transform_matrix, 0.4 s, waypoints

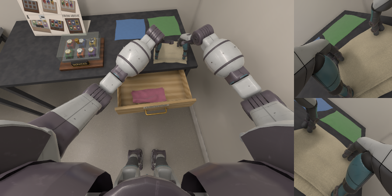R 776 -258 860, 3 0 -100, 99 17 3, 105, tips 22 -7 152, 30 118 155, 5 118 155. L 769 -70 860, 2 -1 -100, -100 6 -2, 90, tips 22 -1 153, 30 -112 155, 5 -111 155. Base. Head 0 66. Camera 92 0 1522, 41 0 -91, 0 -100 0
right matrix: -0.167 0.986 0.026 0.776 0.986 0.167 0.000 -0.258 -0.004 0.026 -1.000 0.860; gripper: 0.105; thumb: 0.022 -0.007 0.152; index: 0.030 0.118 0.155; middle: 0.005 0.118 0.155
left matrix: -0.056 -0.998 0.020 0.769 -0.998 0.056 -0.009 -0.070 0.008 -0.020 -1.000 0.860; gripper: 0.090; thumb: 0.022 -0.001 0.153; index: 0.030 -0.112 0.155; middle: 0.005 -0.111 0.155
base: 0.000 0.000 0.000
head: 0.000 1.150

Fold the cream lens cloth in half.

right matrix: -0.169 0.985 0.027 0.768 0.986 0.169 0.002 -0.260 -0.003 0.027 -1.000 0.858; gripper: 0.118; thumb: 0.020 -0.014 0.152; index: 0.030 0.124 0.155; middle: 0.006 0.124 0.155
left matrix: -0.057 -0.998 0.025 0.761 -0.998 0.057 -0.007 -0.069 0.006 -0.026 -1.000 0.858; gripper: 0.112; thumb: 0.021 0.013 0.151; index: 0.030 -0.119 0.155; middle: 0.006 -0.120 0.155
head: -0.003 1.151
